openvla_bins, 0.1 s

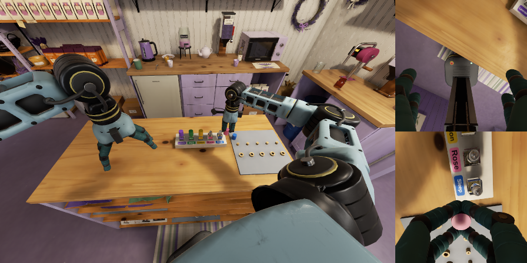R 154 -10 695, 0 69 73, 10 -72 68, 0, tips 19 -5 131, 19 6 131, -19 5 131, -19 -6 130. L -200 58 390, 0 68 73, 84 -39 37, 112, tips 19 66 131, 19 -66 131, -19 -66 131, -19 66 131. Head -33 47. Camera 637, 0 -68 -73

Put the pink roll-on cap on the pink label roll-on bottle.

115 124 131 128 119 118 0 128 128 128 128 128 128 128 128 128 128 128 128 128 128 128 128 128 128 255 128 128 128 128 128 128 128 128 128 128 128 128 128 128
